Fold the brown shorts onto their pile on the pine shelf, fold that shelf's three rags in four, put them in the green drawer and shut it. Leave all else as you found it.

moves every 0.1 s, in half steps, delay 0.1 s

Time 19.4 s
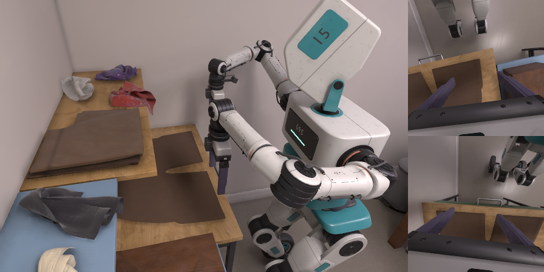C534 R517658517500600500517500401128e573586567 L516656418500600500517500401128e552599353

hold
L496480507500502506500
L489446519499504513500
L484424528498504517500
L482420530497504519500
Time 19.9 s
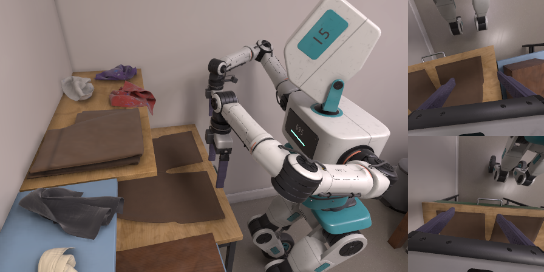C534 R517658517500600500517500401128e573586567 L513646422492600500515501401128e553593356

L481422528499506520500
L481422528499506520500
L484422528499504520500
L484420528500506518500
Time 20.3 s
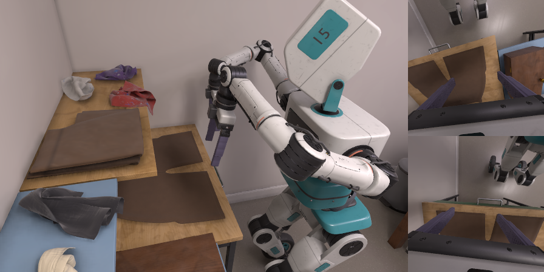C534 R517658517500600500517500401128e573586567 L509629428477597499511502401128e555584363

L482420530500506518500
L482420530499504520500
L482420530499504520500
L484420528499506520500
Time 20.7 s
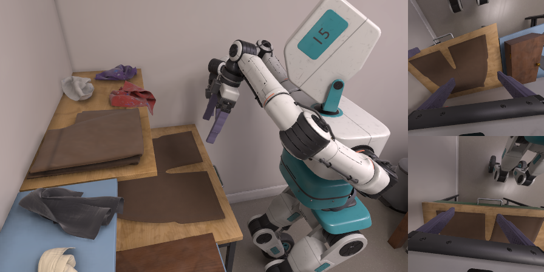C534 R517658517500600500517500401128e573586567 L506611435464593499507502400128e558576371

L482420527499506520500
L482420530499506520500
L482420530499506520500
L482420530499506520500
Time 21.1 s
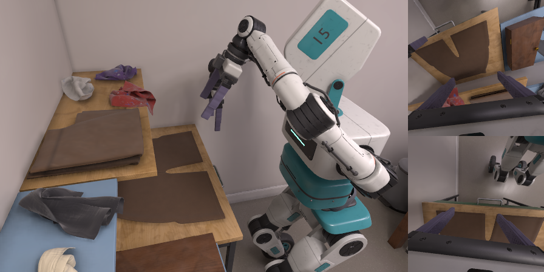C534 R517658517500600500517500401128e573586567 L502593441451587500502501400128e563569380

L482420530499504520500
L484420531499504520500
L482418530500506521500
L484418528500506521500
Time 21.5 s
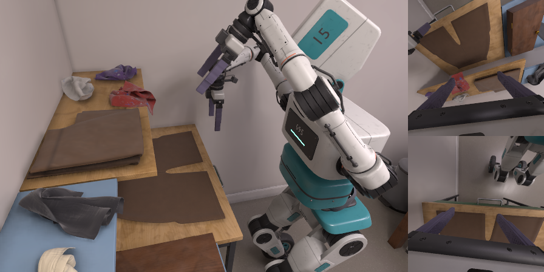C534 R517658517500600500517500401128e573586567 L498575447438579502498500400128e569563390

L487440521500504516500
L495474512
hold
hold
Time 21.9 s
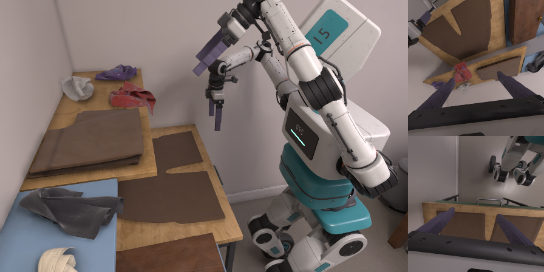C534 R517658517500600500517500401128e573586567 L497567450433575503496500400128e572561396

L500502497502498501497
L501518493508490499500
L501534487518480497494
L500540484523476498500
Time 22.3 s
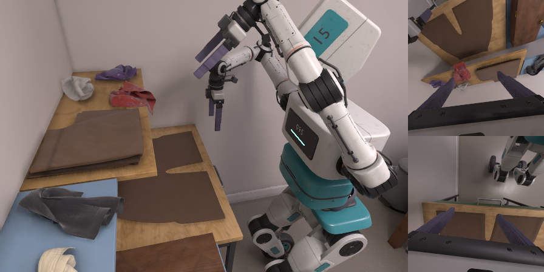C534 R517658517500600500517500401128e573587567 L497571449433574503504507400122e570562391

L503540484523476498497
L505540485524476497500e491506458
L503540487524478497497
L503540487523478498500
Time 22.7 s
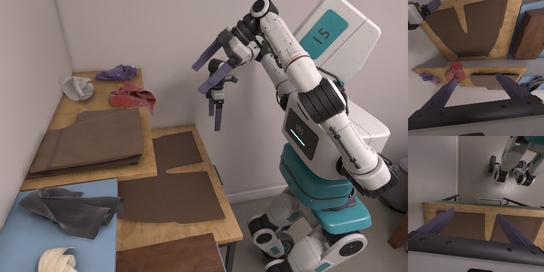C534 R517658517500600500517500401128e573587567 L497580446433574504522524406116e568564381

L502540486521476497496
L503538484522476496500
L503540484524476497497
L503540484523476498500
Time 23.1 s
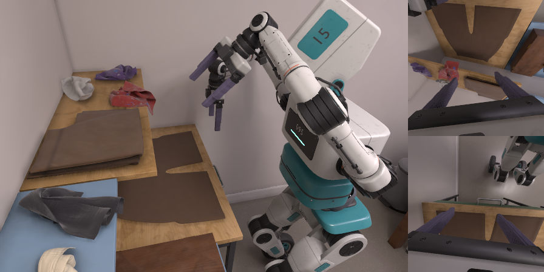C534 R517658517500600500517500401128e573587567 L498589442434575505539540417109e566567373

L503540487523476498497
L503538487523476498500
L502538486521476497497
L502540486522478496500
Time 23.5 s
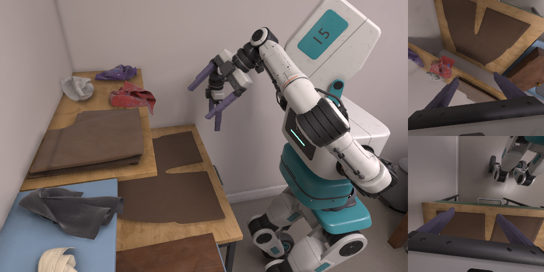C534 R517658517500600500517500401128e573587567 L499597439434575505553552433103e564570367

L502540486523478498497
L503540484523476498500
L505538485523476498497
L502538486523476498500
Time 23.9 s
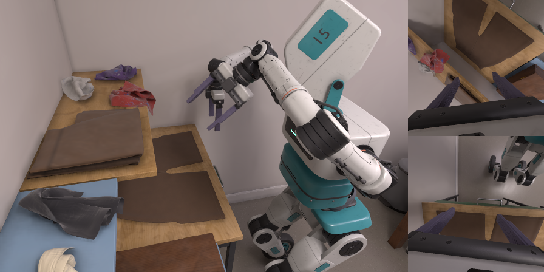C534 R517658517500600500517500401128e573587567 L499606436433574506564561454097e563573361

L502540486521476497496
L503540484522476496500
L503540487523476498497
L502538486523476498500
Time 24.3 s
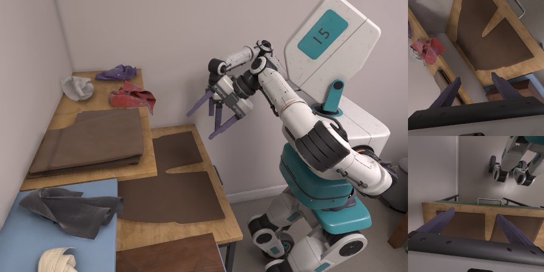C534 R517658517500600500517500401128e573587567 L500615433433574507572566478090e562577356

L502538486523478498500
L495536488524478500500
L488530492524480500496e499516483
L485528495524480500500
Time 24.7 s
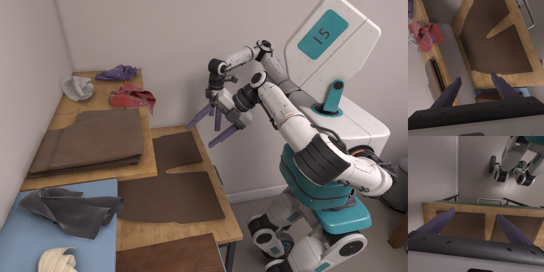C534 R517658516500600500517500401128e573587567 L498623430433573509574568502086e561582352

L485528495524480503500
L485530493524480503500
L485528493524480503495
L484528494524480503500
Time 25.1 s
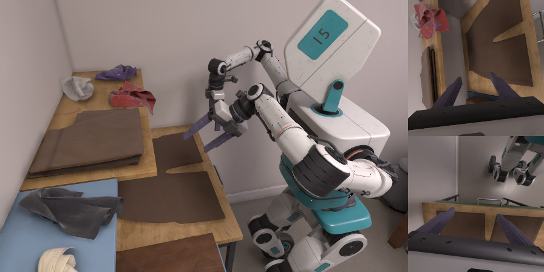C534 R517658517500600500517500401128e573587567 L495629429430570512570566526081e560587348

L485528493524480503500
L485530493526482501500
L485528495526482501496
L485528493524480503500
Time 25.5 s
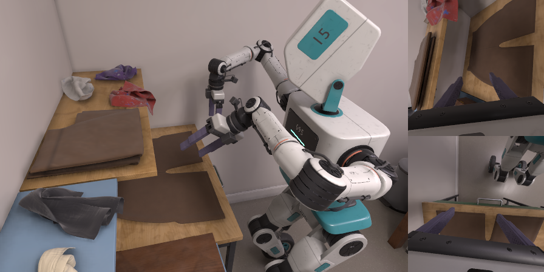C534 R517658516500600500517500401128e573587567 L492635427427567514564559549077e559593345

L485528493524480503500
L485530493524480503500
L485528493524480503495
L485528493524480503500
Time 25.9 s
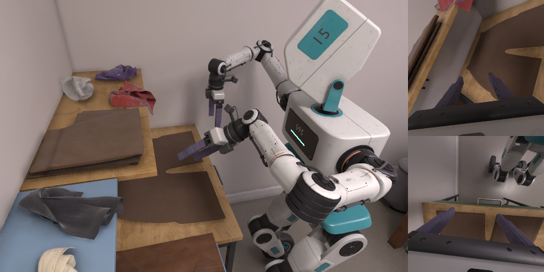C534 R517658517500600500517500401128e573587567 L489642426424563515554549568072e558600343

L484528491526480501500
L484528491526480501500e497526495
L484526494524480503495
L480520496523484501500
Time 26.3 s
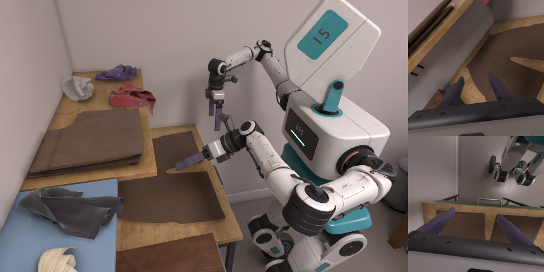C534 R517658517500600500517500401128e573587567 L485648424420559514541535584067e557606341

L474516496524486500496
L471512494524486500500
L473510495523486501496
L471508496523486501500
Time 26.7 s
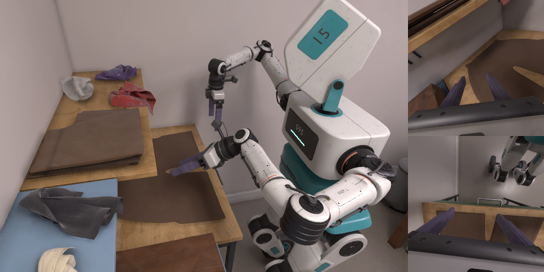C534 R517658517500600500517500401128e573587567 L480651423419557516533521592059e556612341

L471510496524488500496
L471510496524488500500
L473508495521488500500
L484504497513492501500
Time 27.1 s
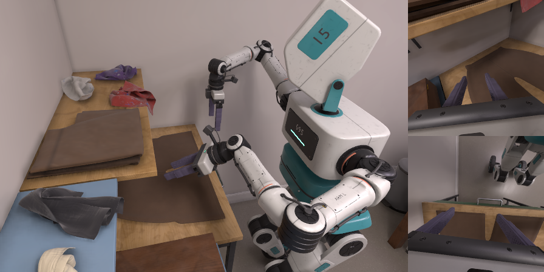C534 R517658517500600500517500401128e573587567 L473653422418554518522502597055e556619340

L496502499
hold
L502502501500500500500
hold
L500500500
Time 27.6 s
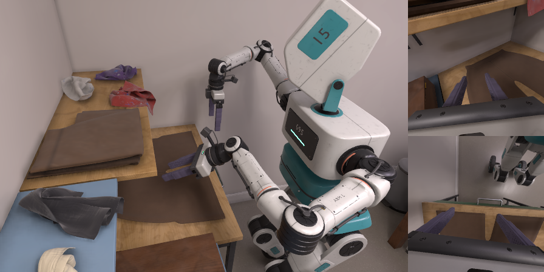C534 R517658517500600500517500401128e573587567 L472653422417553518521500598055e556620340

R500500503500502500500
R500500506497506500500
R501500508497508500500
R501500511497510500500e513502506
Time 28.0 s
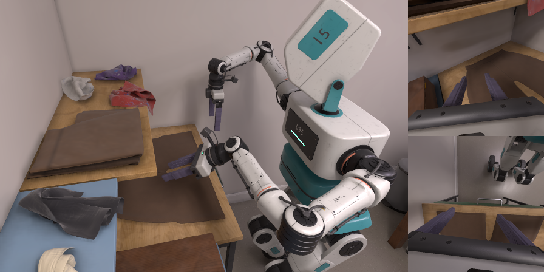C534 R517658518500600499513499401128e574588568 L472653422417553518521500598055e556620340

R502500513496514502500e518502507
R502500513494516500500e516510512
R504502514494516500500e518514513
R504502514492518501500e522516514
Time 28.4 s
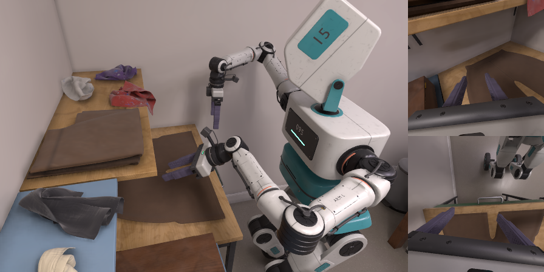C534 R518658521499600495502495400128e578590570 L472653422417553518521500598055e556620340

R505504512490520499500e522522517
R505506512490522499500e521524516
R505508510489524498500e521526516
R503508505489524498500e521526516
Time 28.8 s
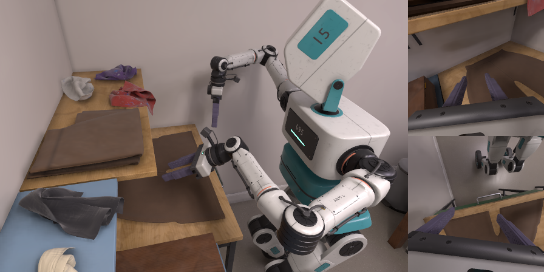C534 R519659523498599486485486402128e583595574 L472653422417553518521500598055e556620340

R504510501487524497500e517532514
R504512495484524497500e515536513
R504514490483522496500e512542513
R503514484482520493500e504544511
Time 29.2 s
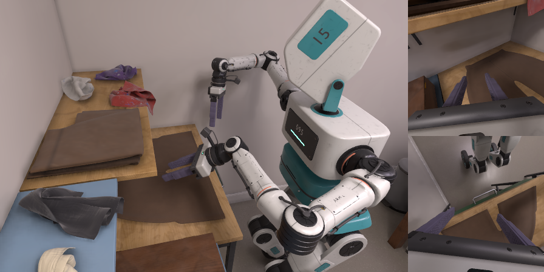C534 R520662522497597475467475409128e586604577 L472653422417553518521500598055e556620340

R503516479482520493500e501546508
R502516470482518493500e495548506
R499512462481516491500e490546505
R498512456482514490500e480544501
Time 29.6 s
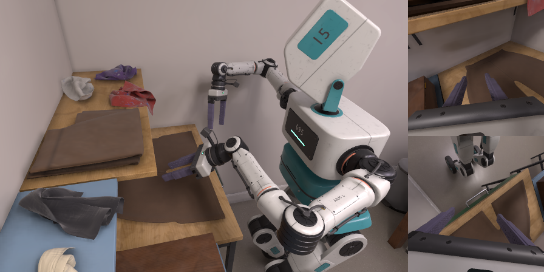C534 R520665516498592462453465419128e585614579 L472653422417553518521500598055e556620340

R498510451484512488500
R499508443485510487500
R499504441486508488500e464540493
R498500438488504490500e461526490
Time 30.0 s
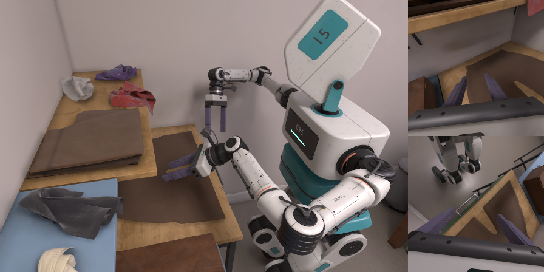C534 R519667504503587451443461427128e578624577 L472653422417553518521500598055e556620340

R500498436491502489500e456514486
R501496435496502489500e451506484
R503494436499500489500e450504481
R504492440501500490500e449498477
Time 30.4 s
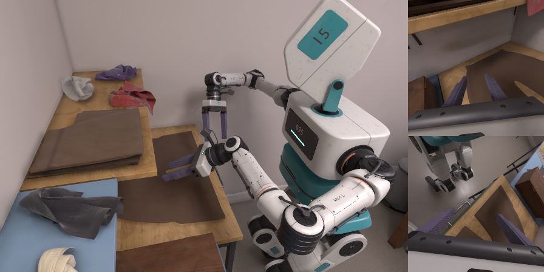C534 R519666491509585448440463429128e571626574 L472653422417553518521500598055e556620340

R508494446505500491500e452488476
R506494450508500494500e451480474
R507492456511500494500
R507492464512500495500
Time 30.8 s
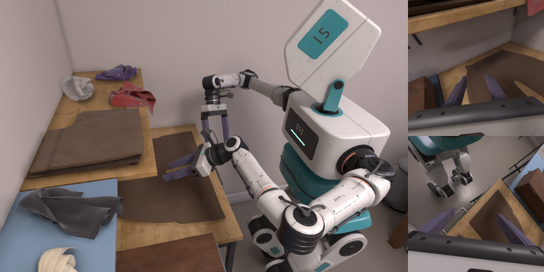C534 R521664478515587454437472427128e556623567 L472653422417553518521500598055e556620340

R505496473515502498500
R503496479520504499500e471428475 Le498500499
R500494484521504500500e478404476
R498492493521508503500e482416471
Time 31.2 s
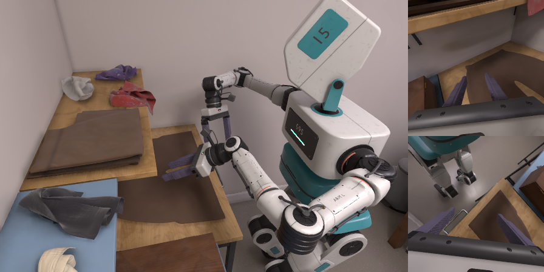C534 R522663473516593466436483425128e549612560 L472653422417553518521500598055e556620340

R496494502523510504500e487440475
R493494508522510506500e491446477
R490494512522512506500e495442475
R488492516522512506500e500444476
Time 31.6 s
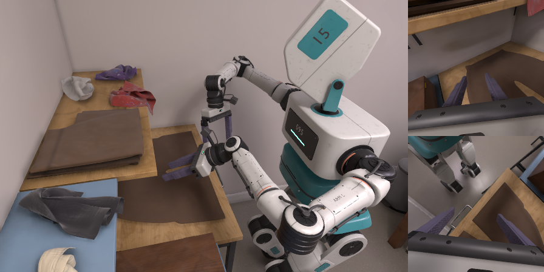C534 R520662474510598481430494429128e546599555 L472653422417553518521500598055e556620340

R486490519520514507500e504446477
R486490522519514509500e507448480
R486488525518514510500e510452482
R486486525518514510500e513456482
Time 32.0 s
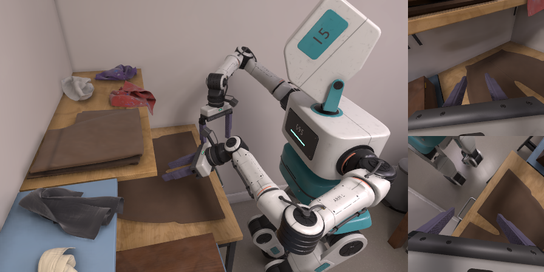C534 R517660479503600495423499436128e548588550 L472653422417553518521500598055e556620340

R486486525516514509500e513460482
R487486524515514507500e513464485
R490486523512512508500e513468488
R490488521510510506500e514472491
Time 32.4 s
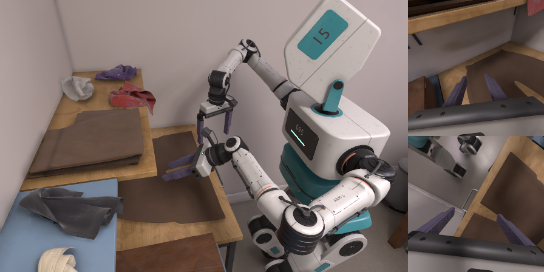C534 R515657485497600506417501445128e551580547 L472653422417553518521500598055e556620340

R491490519508508507500e512478492
R493492515506508505500e511482494
R495494512505506504500e508486494
R496494507503504503500
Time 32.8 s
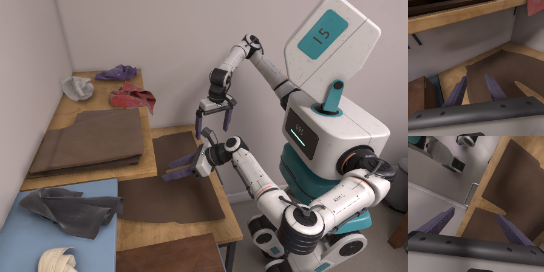C534 R513655488493599511413500450128e553576546 L472653422417553518521500598055e556620340

hold
hold
hold
Le501482498
Le503452500
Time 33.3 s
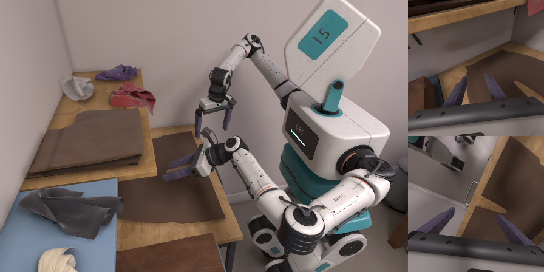C534 R513655488493599512413500451128e553575545 L472653422417553518521500598055e556618340

Le505430504
Le505424512
Le508424515
L502500501e509426521
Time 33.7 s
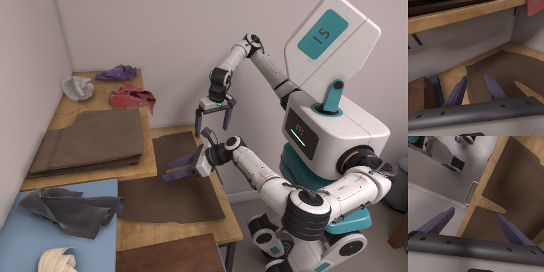C534 R513655488493599512413500450128e553576545 L472653422417553518521500598055e557603342

Le510426525
Le512428532
Le514430536
Le514432542
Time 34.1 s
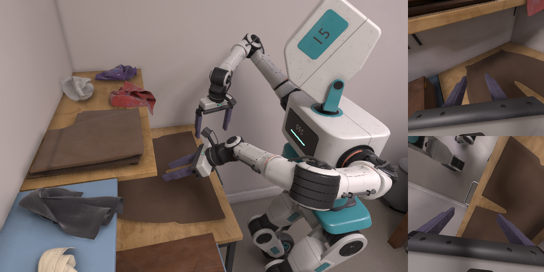C534 R513655488493599512413500450128e553576545 L472653422417553518521500598055e560587349

Le514444539
L500500500
hold
hold
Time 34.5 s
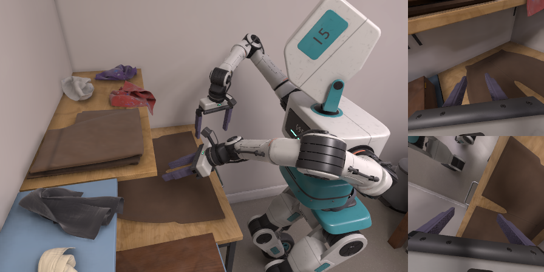C534 R513655488493599512413500450128e553576545 L472653422417553518521500598055e561580354

hold
L500500500
R500508500e498506499 L500508500e500504503
R500522500e498520499 L500522500e500518503
R500538500e498534499 L500536500e500534500
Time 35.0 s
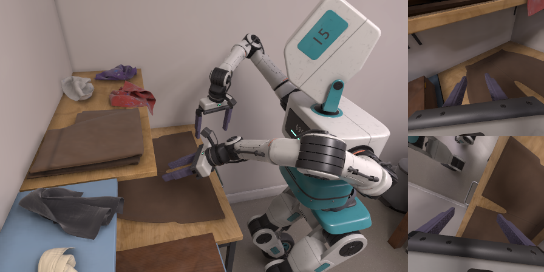C534 R513656488493599512413500450128e553578545 L472654422417553518521500598055e561582354

R500548500e498542499 L500548500e497546497
R500550500e497544500 L500550500e497548497
R500546500e497544500 L500546500e498546499
R500540500e500542500 L500540500e500542500
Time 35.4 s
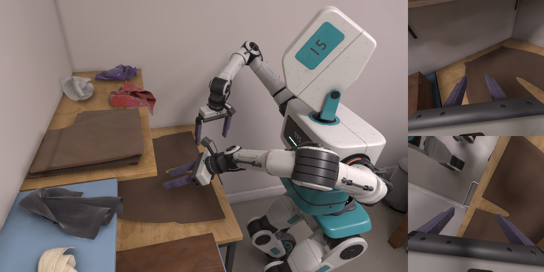C534 R513666488493599512413500450128e553587545 L472665422417553518521500598055e560592354

R500540500e500540500 L500540500e500540500
R500536500e500538500 L500538500e500538500
R500536500e500538500 L500538500e500538500
R500536500e501538498 L500536500e503536500
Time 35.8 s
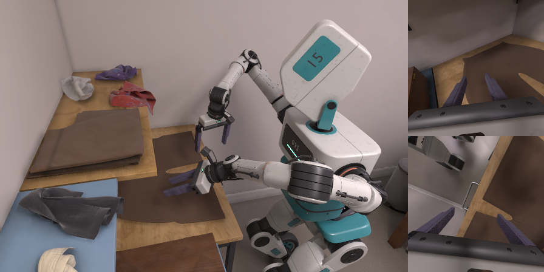C534 R513675488493599512413500450128e553596545 L472674422417553518521500598055e560601354

R500536500e501538498 L500536500e503536500
R500528500e503536500 L500528500e506530502
R500514500e503522500 L500514500e504516501
Le503504500
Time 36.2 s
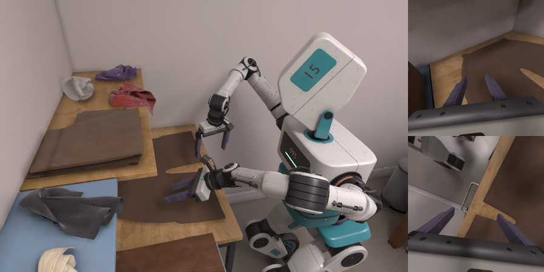C534 R513682488493599512413500450128e554603545 L472681422417553518521500598055e561607354

R500500500
hold
hold
hold
B500500496
